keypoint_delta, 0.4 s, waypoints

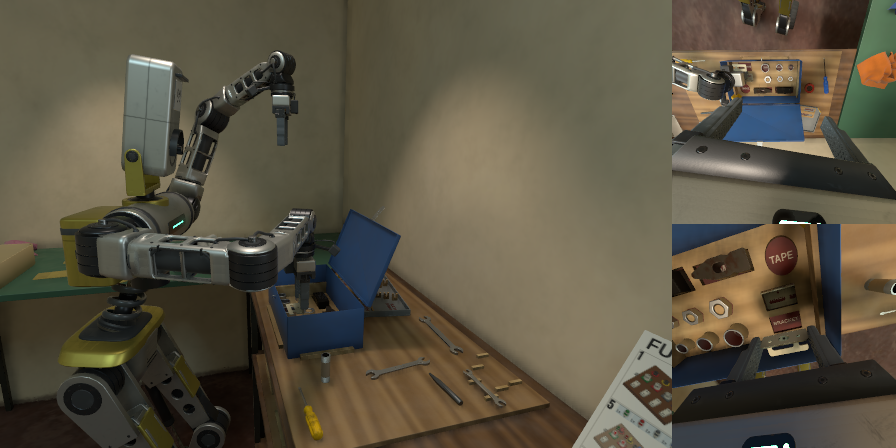R -82 413 943, 0 100 0, 28 0 -96, 63. L -153 13 1135, 0 100 0, -6 0 100, 110. Base. Camera 549, 0 22 98, 100 -2 0

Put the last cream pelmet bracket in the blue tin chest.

R500573499503500491500501511 L500500500 B500500500
